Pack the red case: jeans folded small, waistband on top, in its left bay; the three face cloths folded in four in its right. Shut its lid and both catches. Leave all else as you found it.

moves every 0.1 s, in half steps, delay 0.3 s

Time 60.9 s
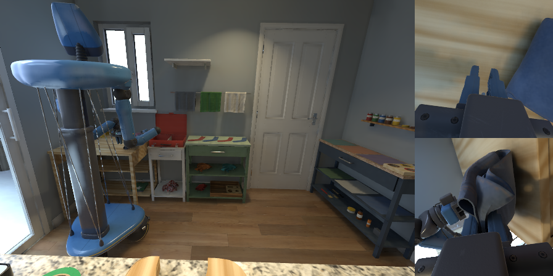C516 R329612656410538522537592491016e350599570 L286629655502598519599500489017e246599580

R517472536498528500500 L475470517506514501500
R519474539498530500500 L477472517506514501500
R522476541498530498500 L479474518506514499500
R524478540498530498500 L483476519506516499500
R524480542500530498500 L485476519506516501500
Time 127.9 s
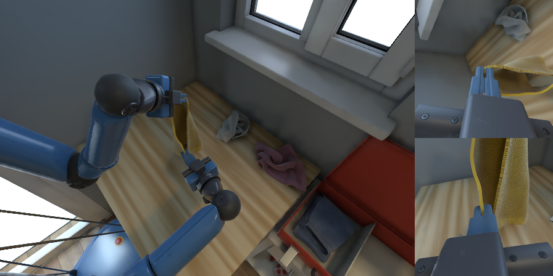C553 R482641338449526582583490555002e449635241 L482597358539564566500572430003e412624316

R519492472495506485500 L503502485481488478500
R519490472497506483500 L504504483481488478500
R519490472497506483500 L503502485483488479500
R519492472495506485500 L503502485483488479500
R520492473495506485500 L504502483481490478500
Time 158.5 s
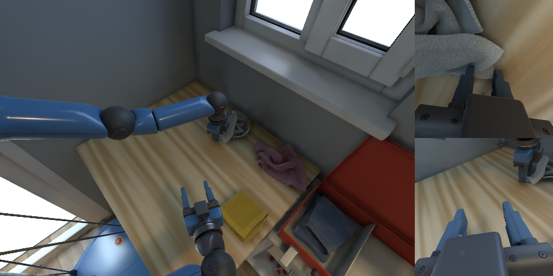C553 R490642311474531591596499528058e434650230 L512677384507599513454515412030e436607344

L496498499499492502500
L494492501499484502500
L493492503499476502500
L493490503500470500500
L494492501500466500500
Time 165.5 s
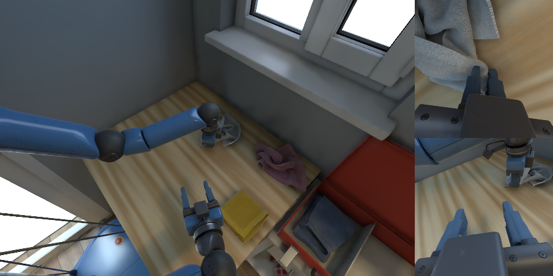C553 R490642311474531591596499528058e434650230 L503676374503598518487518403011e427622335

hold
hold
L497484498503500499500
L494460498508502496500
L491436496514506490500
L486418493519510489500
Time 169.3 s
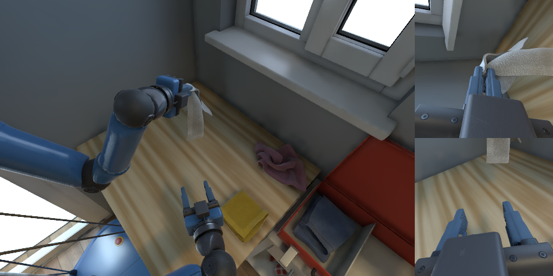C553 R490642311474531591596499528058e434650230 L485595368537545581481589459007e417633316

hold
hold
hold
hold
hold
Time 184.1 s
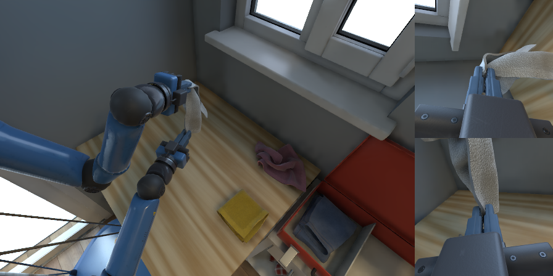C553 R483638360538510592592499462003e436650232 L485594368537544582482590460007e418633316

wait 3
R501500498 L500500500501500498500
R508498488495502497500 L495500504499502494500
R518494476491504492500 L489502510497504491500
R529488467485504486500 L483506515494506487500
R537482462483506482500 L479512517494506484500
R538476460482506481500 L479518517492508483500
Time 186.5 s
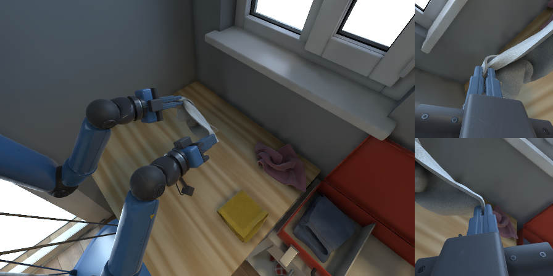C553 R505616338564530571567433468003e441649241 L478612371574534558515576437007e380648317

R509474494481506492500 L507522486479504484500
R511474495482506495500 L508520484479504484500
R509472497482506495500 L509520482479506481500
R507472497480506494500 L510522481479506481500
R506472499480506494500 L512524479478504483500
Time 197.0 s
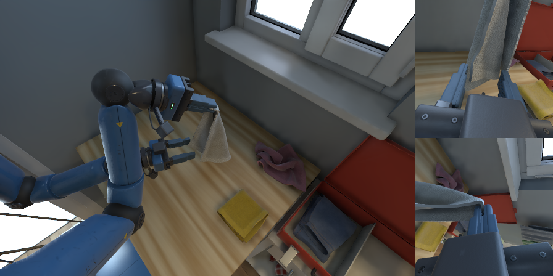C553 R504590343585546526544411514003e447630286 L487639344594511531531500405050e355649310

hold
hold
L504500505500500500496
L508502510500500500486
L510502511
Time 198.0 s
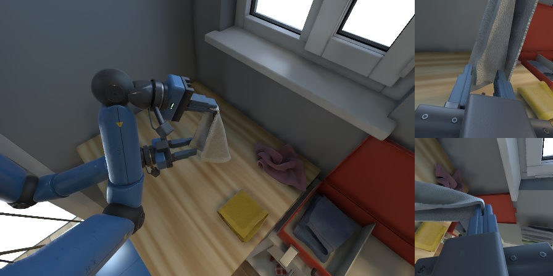C553 R504590343585546526544411514003e447630286 L489639346594511531532500405036e358649310

L500500500
hold
hold
L500498500500500500491
L498498499500500500491
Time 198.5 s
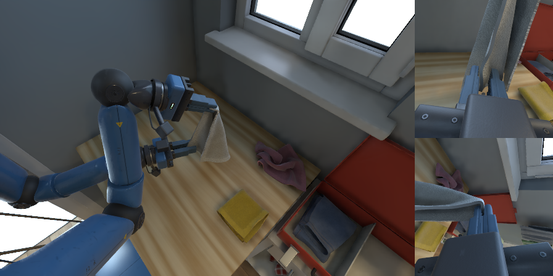C553 R504590343585546526544411514003e447630286 L489639346594511531531500405018e358649310

L498500499500500500495
L500500500
hold
hold
hold
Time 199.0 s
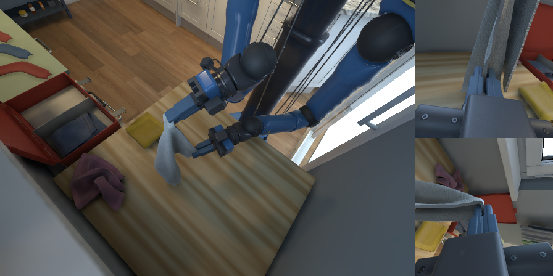C562 R488595310420546461458411480003e537636375 L504645309411511455455500589008e628655364

hold
hold
hold
hold
hold
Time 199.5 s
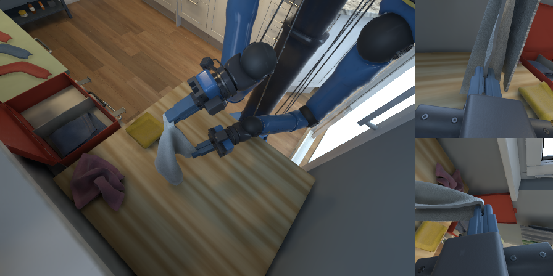C562 R488595310420546461458411480003e537636375 L503645309411511455455500589005e628655364

hold
hold
hold
hold
R500492500e499492499 L500494500e501494501
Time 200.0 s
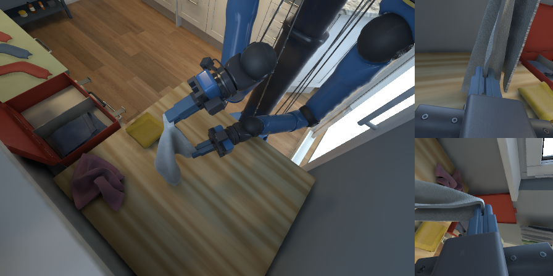C562 R488595310420546461458411480003e537636375 L503645309411511455455500589005e628655364

R500478500e499478499 L500478500e501478501
R499464501e499464499 L501462501e500464500
R500454503e500456497 L501454501e500458500
R501454501e500456497 L500456500e500458500
R500462500e500460503 L500462500e500458500
R500478500e500474506 L500478500e501470501
hold
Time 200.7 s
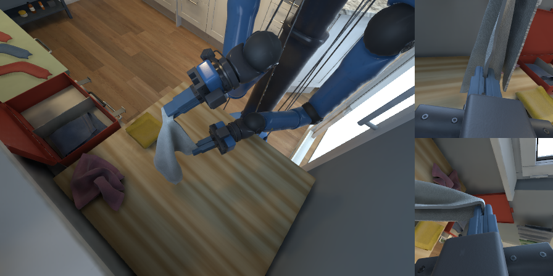C562 R488587310420546461458411480003e537626374 L504636309411511455455500589005e628646364

hold
hold
hold
hold
hold
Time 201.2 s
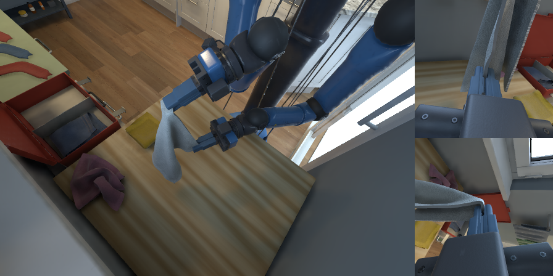C562 R488583310420546461458411480003e537623375 L503632309411511455455500589005e628642364

R499502504501498499500 L506500500496502496500
R498506509501494499500 L510500498492504491500
R498508514500492497500 L515500495486504485500
R498510517500490497500 L520498496483506483500
R497514519501490496500 L520496496483508480500
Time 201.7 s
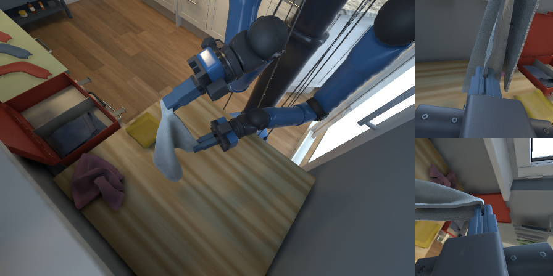C562 R488584311421547460458412479003e536624376 L505632309411512456456504590005e629642364

R495514520501490496500 L521498495483508480500
R495514520501490499500 L522498493483506480500
R495516520501490499500 L522496493483506480500
R497518521501490496500 L519494493483506480500
R498518520501490496500 L521492492483506480500
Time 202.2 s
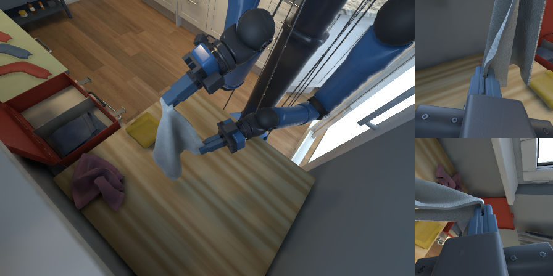C562 R487588316427550453458413474003e534628382 L510632307411522459465526590005e630642366

R495520520501490496500 L521492492483508480500
R495520520501490496500 L521492492483508480500
R497522521500490497500 L521490492483506480500
R498522520500490497500 L521488492483506480500
R498524520501490496500 L519486493483506480500
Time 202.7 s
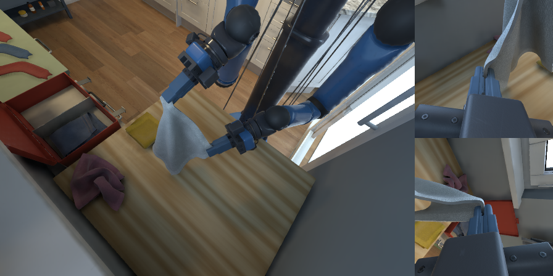C562 R486593321434553447457415470003e532632390 L516630305414532461478546586005e629642366

R500526521501490496500 L517486493483506480500
R500526521501490496500 L517486493483508480500
R500526518500490497500 L517486493483508480500
R501526517500490497500 L515486495482506481500
R502526518501488496500 L515484495482506481500
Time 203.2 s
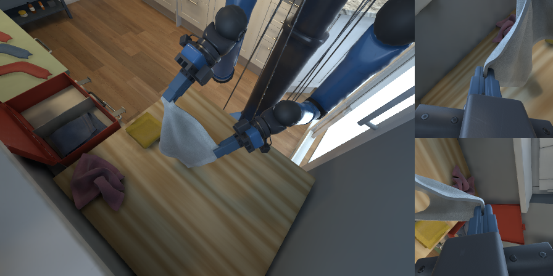C562 R486600327441555441457417465003e531637400 L521627303418542460494562578005e626642364

R502526518501488496500 L515484498483508480500
R504528517501490496500 L514484496483508480500
R505526515500490497500 L513486498483506480500
R506526514501490499500 L511486499483506480500
R506526514503490497500 L510486501483506480500
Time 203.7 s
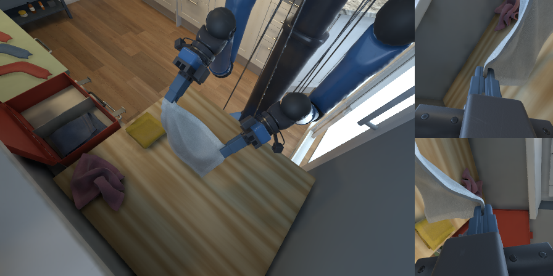C562 R486607332449557436458418461003e532640411 L525623301424550458512574566005e622643361

R506526514501490496500 L510488501483506480500
R508524512500490497500 L508488500483508480500
R506522511500490497500 L508488500485508481500
R506518508500492497500 L507490501488506484500
R505514507501494499500 L506494503489504488500
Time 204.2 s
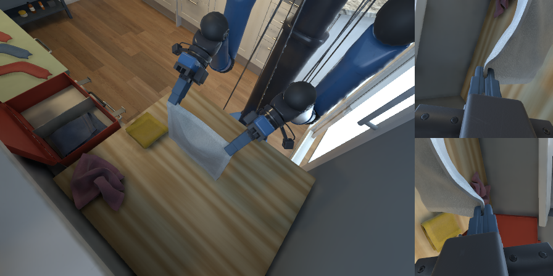C562 R488615335457559431460420456003e535642421 L528619301431556454530580553005e617642358

R503508503501496499500 L504496501
R501502501 L503498500499500499500
hold
hold
hold
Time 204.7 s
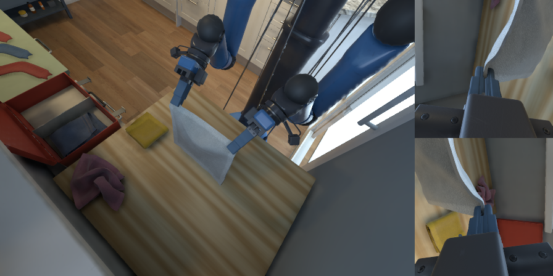C562 R489618337462560429460420454003e536642425 L530618302435559452539580545005e614642357

hold
hold
R499500501
hold
hold
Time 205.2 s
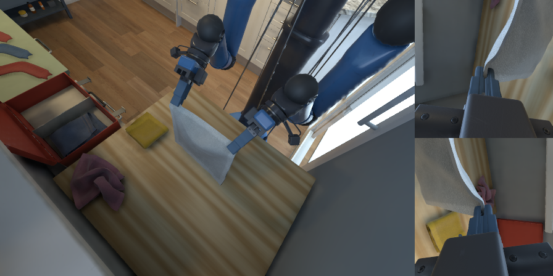C562 R489618337462560430460420454003e536642425 L530618302435559452539580545005e614642357

hold
hold
hold
hold
hold
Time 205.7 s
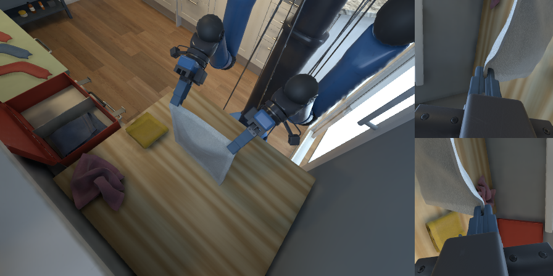C562 R489618337462560430460420454003e536642425 L530618302435559452539580545005e614642357

R497514503501500499500 L501514496501500499500
R492530500 L500530492
R484536488501500499500 L490536481501500499500
R476536476 L480536471
R468536464 L470534462
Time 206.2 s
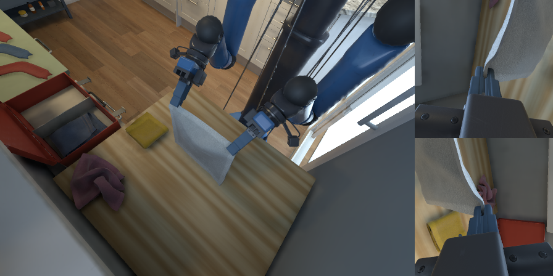C562 R488621337462560430460421454003e537642427 L529621301435560452539580546005e616642358

R465534458 L465534458
R465534458 L465536458
R467536462 L467536462
R470538465 L470538465
R471540466 L471538463
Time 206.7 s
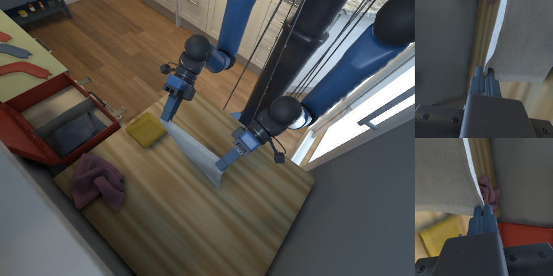C562 R479631327462561430459421454003e535642424 L521631291436560453540579547005e613642355

R471542466 L473540465
R473544468 L473544468
R473548470 L474546469
R476546473 L477546472
R482538478 L482538478
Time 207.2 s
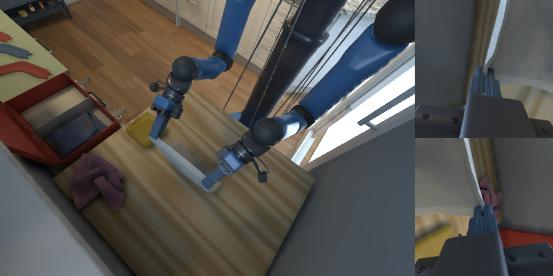C562 R472641319462561430459421454003e532642420 L514641282436560453540579546005e609641352

R486530485 L486528485
R493516493 L494516492
hold
R501498501
hold
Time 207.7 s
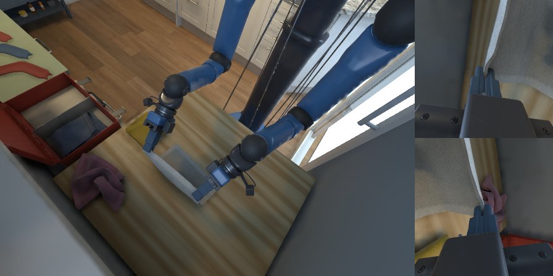C562 R466652312462561430459421454003e530641417 L508652276436560453540579546005e606641350

hold
hold
hold
hold
hold
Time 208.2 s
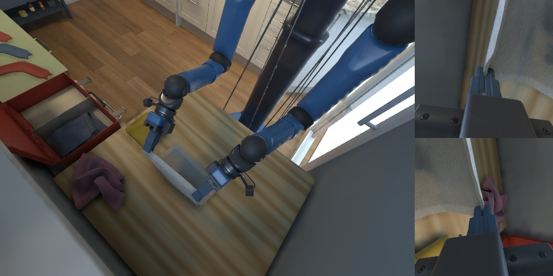C562 R466652313462561430459421454003e530641417 L508652276436560453540579546005e606641350

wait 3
R510504509503500500500 L506508505504502498500
R522512517507502498500 L515518510505502497500
R531518525510504498500 L526526516508504497500
R537524530510506498500 L532532521510504495500
R540530530508504497500 L534536522510502495500
R538534529508502497500 L531536522507500495500
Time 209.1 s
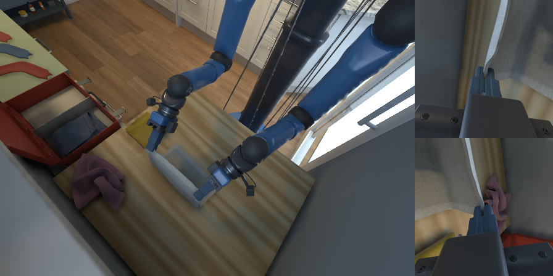C562 R470654316462564433458424451003e532642420 L511655278436563456542576549005e609641351

R535538526507500495500 L530536524505500494500
R534540525508500494500 L528536522505500494500
R532542524508500494500 L527538521505500494500
R530546524508500494500 L525540520507500495500
R525548523507500493500 L522544520507500495500
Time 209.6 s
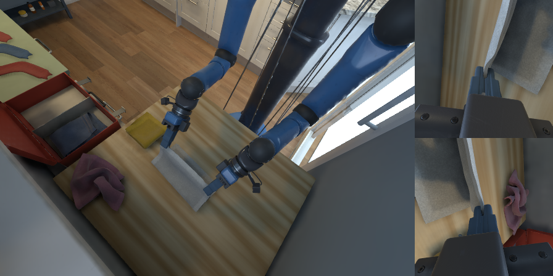C562 R481664323463570439454429447003e538643428 L520665284439569461546571553005e616642356

R521548521505500494500 L518544519505500494500
R515540516505500494500 L512538513505500494500
R511532512505500497500 L508528509
R506518505 L504514504
R501506501501500499500 L501504501501500499500
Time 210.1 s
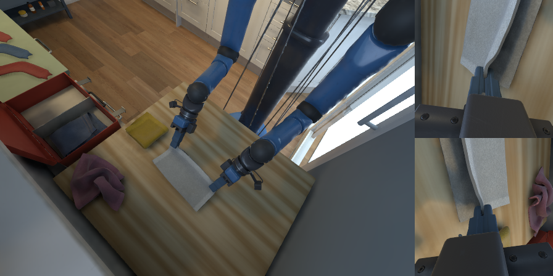C562 R487676329467575443450435443003e541643434 L525677289442574465549565557005e620643360

L501500501
R500498500
hold
hold
R500500500500500500513 L500500500500500500512
R500498500 L500498500
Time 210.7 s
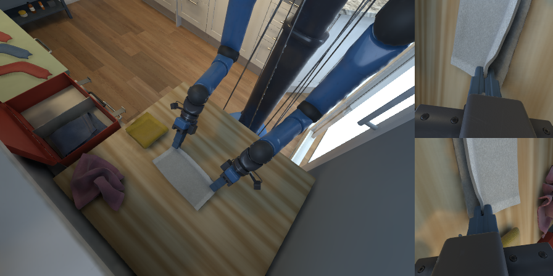C562 R488679330467576444449436442003e541642434 L526679289443575466550564558005e620643360

R500496500 L500496500
L500494500
R501496501
R505494507 L506496503
R509492514 L515494508
R511490521 L522490514
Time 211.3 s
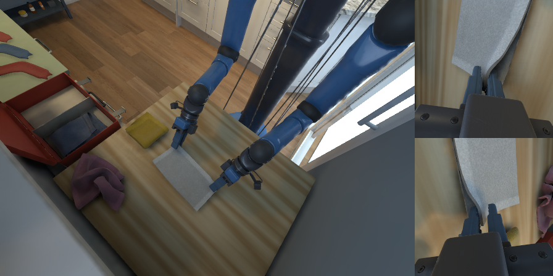C562 R488678330467576444449436442016e541642434 L526678289443575466550564558016e620643360

R514486526 L525484517
R516478527 L528478517
R516474527 L525474514
R509482516 L515482510
hold
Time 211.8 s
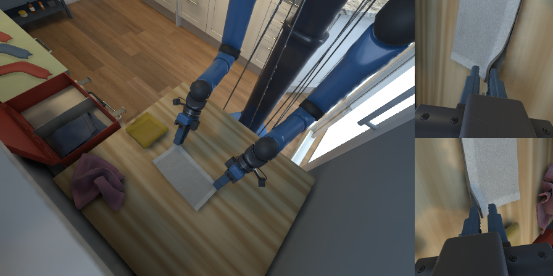C562 R491675335467576444449436442016e543642440 L531675292443575466550564558017e625642364

hold
hold
hold
R500498500
R500494500500504497500 L506494500
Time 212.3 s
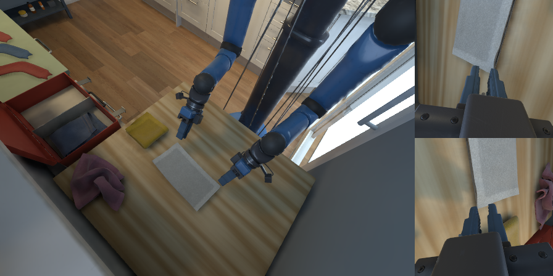C562 R493672338468577444449436442016e544642442 L534672294443575466550564558017e626642365

R500484500501510493500 L514484499
R504476498502518489505 L523474499
R507468495505524483500 L531466498
R509466492506528481508 L537462498500500500503
R511468491506528481500 L535462497
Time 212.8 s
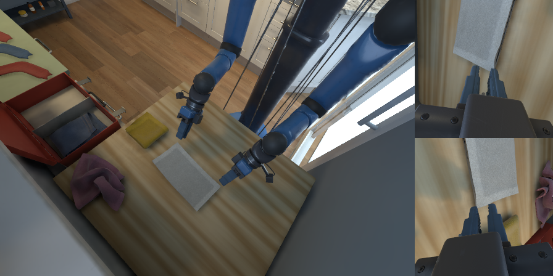C562 R493670337467578446444438445016e543642440 L536670294443575466550564558017e627642367

R512474487506528478506 L532464494501500501504
R513478485506528478500 L526468491501496501500
R514484481506530481503 L523470489503492503500
R517486472508530483500 L523472486506486505500
R519486464508530483503 L520472486507484507500
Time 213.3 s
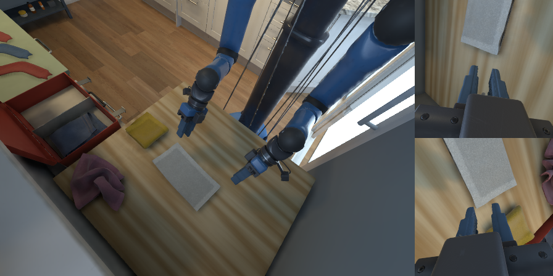C562 R495662335470586458421453460026e538642427 L545660293443575466549564558021e628642369

R520488456508530483500 L520472486507484507500
R521488452508530483503 L520472486507484507503
R523488448506530481500 L522476487507482504500
R524492446506530481503 L520474486507482504504
R524494446506528481500 L519476488507484507500
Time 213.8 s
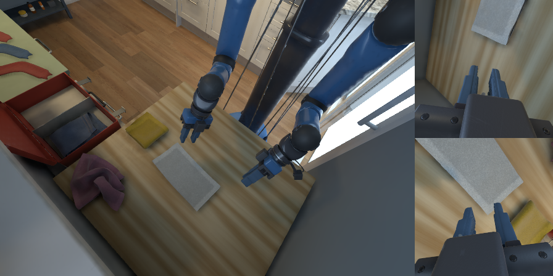C562 R500658325475593472406470483035e533639408 L551652289444574463538563568021e627642369

R524494449506528484500 L519476488507484507500
R521496452506532487500 L519476488507484507500
R521500452507532490503 L519478488507484507500
R522502455508532494500 L519480488506484505500
R522502455508534497500 L516480488506484505503
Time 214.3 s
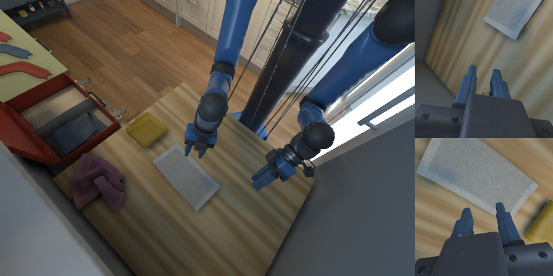C562 R506656311484597484401486509038e531632389 L556645285446574459523559577025e625642367

R520502454508534497500 L516480488507484507500
R520502454507534498500 L516484488509482505504
R522504455507534498500 L515486489509482505500
R522506455508534497503 L515486489507484507500
R521506452508534497500 L513486488506484505500
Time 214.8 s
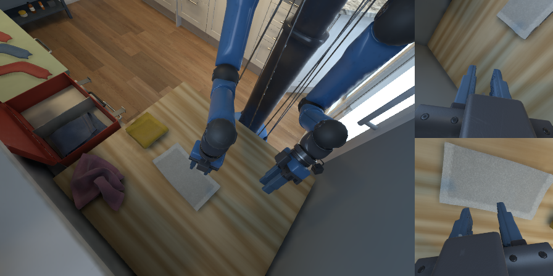C562 R512657298486599497409489539041e531622374 L561640282448573456506554584028e623642365

R522506458507530498504 L511490491506486505500
R518506468504524498500 L508494494504488504500
R512504481504516498500 L505496497503492503500
hold
hold
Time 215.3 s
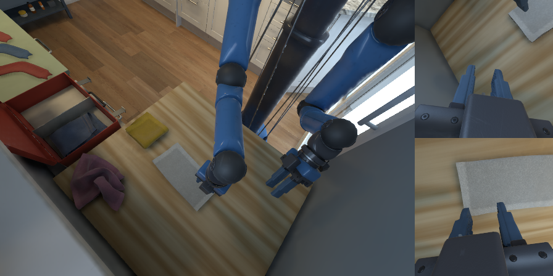C562 R518659286489599508425486564045e532607359 L565637279451574454491549587029e622643362

R499500501
hold
hold
hold
R500504500 L500504500
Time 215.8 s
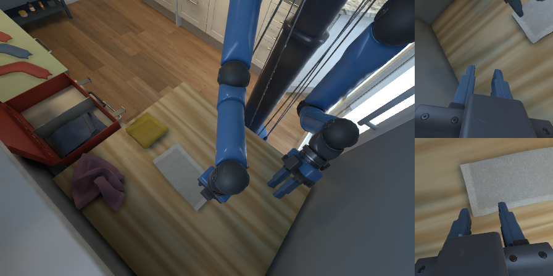C562 R519660284490599510428486568045e532605358 L565637279452574453488548587029e622643362

R500518500e499520501 L500516500e499518499
R500534500e499538501 L500534500e498536496
R500544500500500500500e499548501 L500544500e499546499
R499544499e500544500 L500544500e500544500
R500538500e500544500 L500538500e498542496
R501524501e500530500 L501524501e498530496
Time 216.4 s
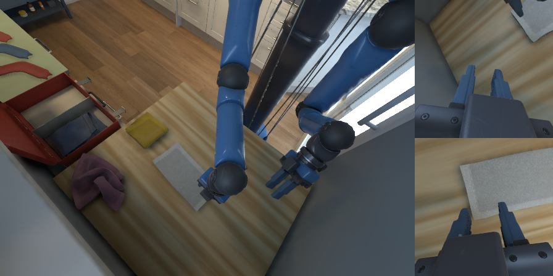C562 R519665284490599510428486568045e532611358 L565642279452574453489548587029e622649362

hold
R500500500
L500500500
hold
hold
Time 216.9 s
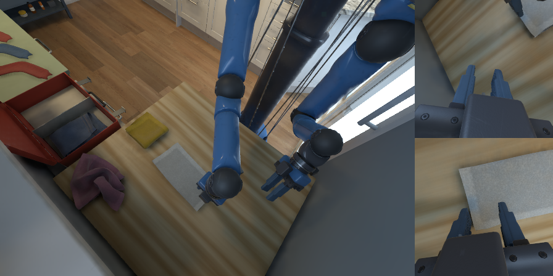C562 R519672284490599510428486568045e532618358 L565649279452574453488548587029e621655362

R498514496500502500500
R500528492
R498534493500504500500
R500534494
R499534499497502500500
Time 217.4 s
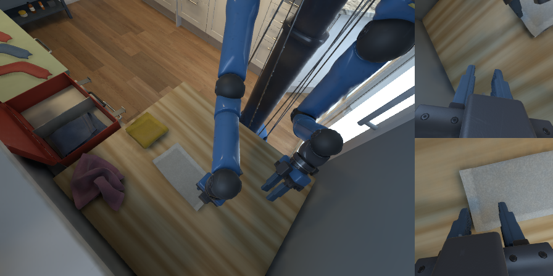C562 R518675283490599510428486568045e532616357 L565649279452574453489548587029e621655362

R499532501
R499520501500502500500
hold
hold
hold
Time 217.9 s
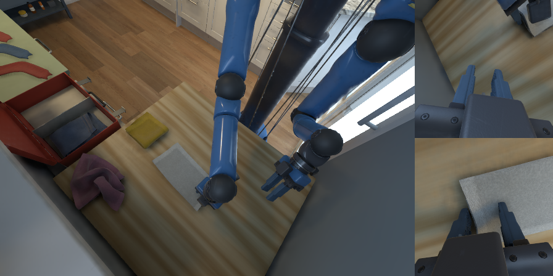C562 R518683282490599510430486570045e532615356 L565649279452574453489548587029e621655362

R497502503501500501490
R495502506504500504490
R492502509506500505490
R491504510506500505500
R491504510506500505490
R491504510506500505490
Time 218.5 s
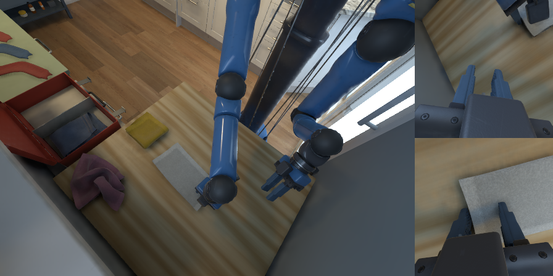C562 R518683283489599511430485570045e532614355 L565649279452574453488548587029e622655362

R489504512507500507490
R489504512507500507490
R492504509504500504490
R495504506501500501490
R496504504501500501490
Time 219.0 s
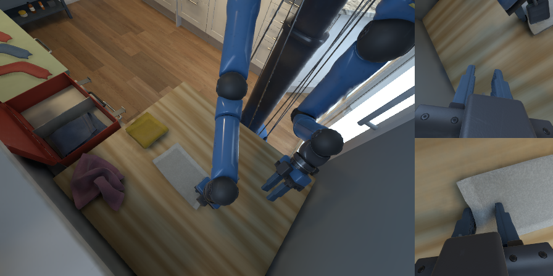C562 R516683285484597516431478569026e532612354 L565649279452574453488548587029e622655362

R497504503501500501490
R497504503
R499502501500500500492
R500502500500500500492
R500502500500500500492
